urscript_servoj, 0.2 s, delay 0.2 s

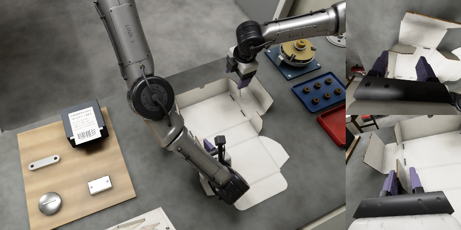R joints 52 7 -91 35 105 -115 32, 410 -116 37, -92 0 -39, 0 100 0, 30. L joints 69 28 -122 130 47 -74 24, 251 99 104, 0 0 -100, 100 -1 0, 66. Torso joints 468. Base. Camera 715 -378 866, -46 24 -85, 43 90 2
servoj([0.9012, 0.1161, -1.5809, 0.6165, 1.8401, -2.0005, 0.5564]) # right
rq_move(174) # right
servoj([1.2071, 0.4905, -2.1252, 2.2748, 0.8264, -1.2866, 0.4109]) # left
rq_move(75) # left
set_torso([0.468])
set_base([0.000, 0.000, 0.0000])

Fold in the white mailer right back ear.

servoj([0.8972, 0.1193, -1.5752, 0.6202, 1.8281, -1.9959, 0.5598]) # right
rq_move(255) # right
servoj([1.2051, 0.4891, -2.1256, 2.2700, 0.8259, -1.2835, 0.4088]) # left
set_torso([0.469])
